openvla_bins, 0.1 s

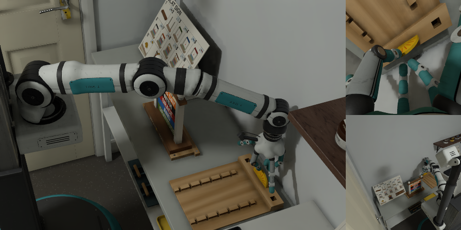R 314 175 1667, -4 72 69, 93 -23 30, 19, tips 0 -19 146, 113 -37 129, 10 14 146, -10 13 146, -108 -35 133. Base. Camera 1360, 4 -73 -69

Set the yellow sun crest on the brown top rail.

128 128 128 128 128 128 32 128 128 128 129 128 127 128 128 128 128 128 128 128 128 128 128 128 128
